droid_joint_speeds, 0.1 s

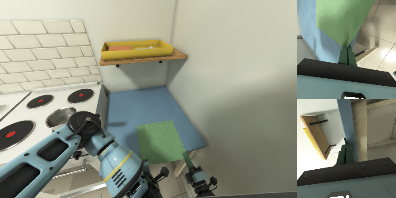R joints -16 16 -12 108 24 18 73, 363 -220 802, 98 20 -1, -1 -2 -100, 2. L joints 92 -3 -129 117 30 -102 56, 328 16 819, 69 10 -71, -70 -14 -70, 2. Torso joints 473. Base. Head -3 40. Camera 153 -4 1402, 76 -4 -64, -5 -100 0

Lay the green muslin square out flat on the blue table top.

[0.00, 0.00, 0.00, 0.00, 0.00, 0.00, 0.00, 0.98, -0.06, -0.10, -0.09, -0.04, -0.10, -0.18, 0.09, 1.00, 0.000, 0.000, 0.000, 0.00, 0.00, 0.00]
